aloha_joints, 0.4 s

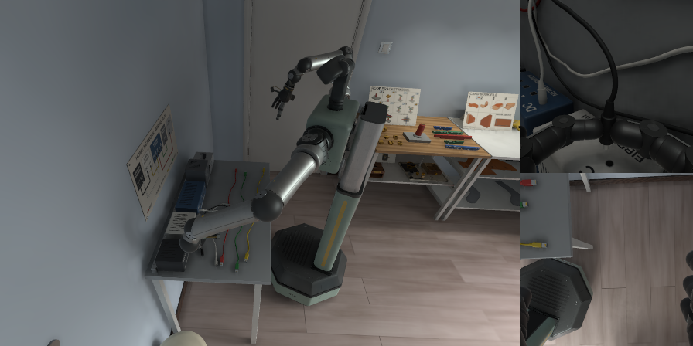R joints -9 119 33 141 -64 20 -134, 411 -275 310, 30 13 -95, 43 -91 1, 126, tips 0 -75 145, 23 74 147, 0 74 147, -23 74 147. L joints 68 86 -100 75 -42 51 22, 440 526 43, 30 -66 -69, -25 64 -72, 4, tips 0 12 128, 23 -78 145, 0 -9 130, -23 -78 145. Torso joints 680. Base. Camera -70 1124 1016, 29 -72 -63, -91 -41 5
[1.187, 1.503, -1.741, 1.302, -0.732, 0.885, 0.378, 0.03, 0.000, 0.012, 0.128, 0.023, -0.078, 0.145, 0.000, -0.009, 0.130, -0.023, -0.078, 0.145, -0.161, 2.069, 0.570, 2.456, -1.116, 0.358, -2.330, 1.00, 0.000, -0.075, 0.145, 0.023, 0.074, 0.147, 0.000, 0.074, 0.147, -0.023, 0.074, 0.147, 0.680, 0.000, 0.000, 0.000]

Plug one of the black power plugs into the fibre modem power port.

[1.184, 1.457, -1.741, 1.237, -0.740, 0.905, 0.366, 0.00, 0.000, -0.006, 0.114, 0.023, -0.079, 0.145, 0.000, 0.020, 0.105, -0.023, -0.079, 0.145, -0.161, 2.069, 0.571, 2.456, -1.116, 0.358, -2.330, 1.00, 0.000, -0.075, 0.145, 0.023, 0.074, 0.147, 0.000, 0.074, 0.147, -0.023, 0.074, 0.147, 0.680, 0.000, 0.000, 0.000]
